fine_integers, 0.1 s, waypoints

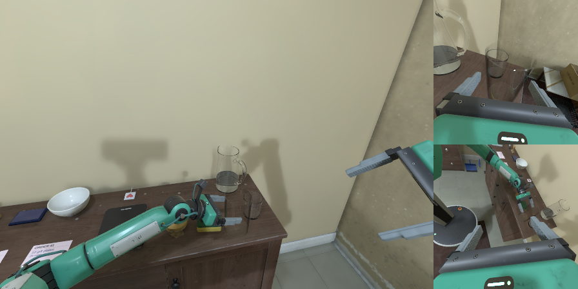R 510 -24 1214, -14 73 -67, 76 52 39, 110. L 642 318 912, 78 -50 -38, -54 -84 0, 110. Camera 122 61 1466, 76 46 -45, 52 -85 1
51045,-2418,121367,-9993,-23095,-9144,11000,64153,31759,91154,22763,-6717,15320,10984

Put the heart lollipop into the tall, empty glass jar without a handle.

51018,-2391,121358,-9996,-23082,-9147,11000,60377,37511,92698,23745,-5413,15350,10919
